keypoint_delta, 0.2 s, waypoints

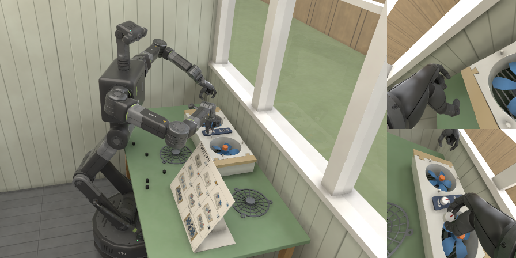R 157 1039 1607, -1 100 0, 44 1 90, 22, tips 15 29 124, 24 66 125, 6 65 125, -10 43 56, -22 42 51. L 160 1044 2002, 0 100 0, -91 0 -42, 39, tips 15 -10 115, 15 -84 117, 7 -43 74, -10 -40 66, -22 -39 59. Base. Camera 2006, 4 54 84, 100 -6 0

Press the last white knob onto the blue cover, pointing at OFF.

R544501547507501515499500486t502521493i499488496m500490496r500500500l501499500 L500500500496500498504500501t500500500m500500500r500500500l500500500 B500500500
